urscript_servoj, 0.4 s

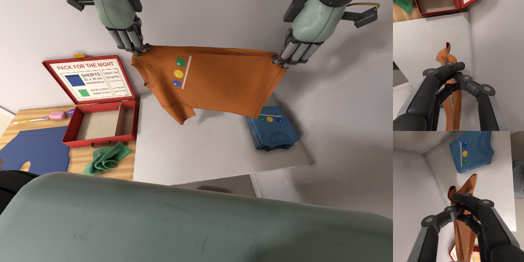R joints 154 34 -123 115 -70 30 -14, 511 -184 431, 33 -1 -94, -94 1 -33, 0, tips 0 -1 141, 23 -2 142, 0 14 148, -23 0 143. L joints 153 41 -121 115 -76 28 -21, 512 222 435, 35 0 -94, 94 0 35, 0, tips 0 1 141, 23 2 142, 0 -14 148, -23 2 142. Torso joints 740. Base. Camera 121 8 650, 50 6 -86, 12 -99 0
servoj([2.6933, 0.5897, -2.1550, 2.0024, -1.2207, 0.5280, -0.2510]) # right
rq_move(255) # right
set_thumb([0.000, -0.001, 0.141]) # right
set_index([0.023, -0.002, 0.142]) # right
set_middle([0.000, 0.014, 0.148]) # right
set_ring([-0.023, 0.000, 0.143]) # right
servoj([2.6654, 0.7165, -2.1039, 2.0086, -1.3258, 0.4806, -0.3700]) # left
rq_move(255) # left
set_thumb([0.000, 0.001, 0.141]) # left
set_index([0.023, 0.002, 0.142]) # left
set_middle([0.000, -0.014, 0.148]) # left
set_ring([-0.023, 0.002, 0.142]) # left
set_torso([0.740])
set_base([0.000, 0.000, 0.0000])

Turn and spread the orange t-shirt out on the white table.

servoj([2.6926, 0.5891, -2.1551, 2.0014, -1.2204, 0.5274, -0.2511]) # right
set_thumb([0.000, 0.012, 0.134]) # right
set_index([0.023, -0.003, 0.142]) # right
set_middle([0.000, -0.004, 0.141]) # right
set_ring([-0.023, -0.002, 0.141]) # right
servoj([2.6646, 0.7162, -2.1047, 2.0073, -1.3259, 0.4801, -0.3710]) # left
set_thumb([0.000, -0.013, 0.133]) # left
set_middle([0.000, 0.004, 0.141]) # left
set_ring([-0.023, 0.005, 0.141]) # left
set_base([-0.007, -0.038, 0.1966])
